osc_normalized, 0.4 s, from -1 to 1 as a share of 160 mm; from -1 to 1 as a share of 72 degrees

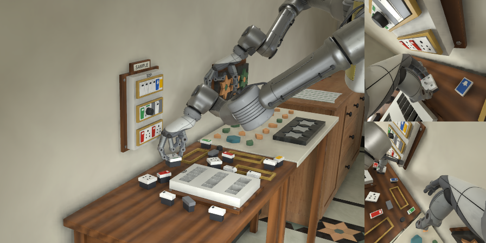R 561 -287 260, 0 0 -100, 98 18 0, 84, tips 11 2 134, 26 101 136, 6 103 135, -11 43 71. L 676 3 77, 0 0 -100, -73 -68 0, 38, tips 14 -22 134, 25 -77 136, 6 -77 135, -11 -47 60. Camera 269 1413 647, 25 -92 -29, -96 -26 2

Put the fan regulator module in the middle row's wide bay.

[0.028, 0.348, -0.482, -0.003, -0.001, 0.430, -0.32, 0.000, 0.026, -0.001, -0.001, -0.038, 0.001, 0.000, -0.035, 0.000, 0.000, 0.000, 0.000, -0.209, 0.132, 0.131, -0.001, 0.000, -0.470, 0.54, 0.000, 0.000, 0.000, 0.000, 0.000, 0.000, 0.000, 0.000, 0.000, 0.000, 0.000, 0.000]
